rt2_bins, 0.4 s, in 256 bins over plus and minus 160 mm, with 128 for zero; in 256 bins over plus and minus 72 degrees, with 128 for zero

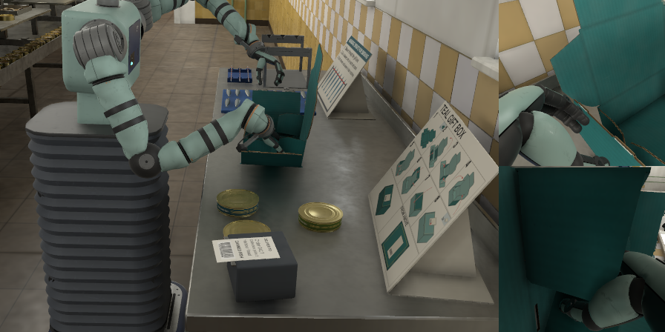R 528 -134 36, 70 4 -71, -6 100 0, 0, tips 20 35 103, 18 45 105, 3 41 103. L 491 174 161, -6 -54 -84, -96 26 -10, 40, tips 13 -13 105, 17 -65 105, 4 -66 105. Base. Camera 380 -1629 610, 3 92 -39, 100 -2 3

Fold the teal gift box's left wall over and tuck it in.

0 128 128 128 128 128 128 255 128 128 128 128 128 128 128 128 128 135 149 92 106 131 129 129 128 128 128 128 128 128 128 128 128 128 128 128
